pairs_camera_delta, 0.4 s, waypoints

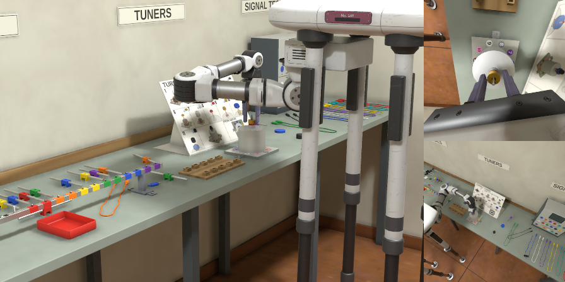R 147 -81 2485, 1 97 24, -95 -7 32, 35. Base. Camera 659, -1 -97 -24

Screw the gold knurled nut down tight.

position x=+0 y=+0 z=+0 rotation rx=-0.3 ry=-31.3 rz=-7.9 | base forward=+0 left=+0 turn_left=+0.0
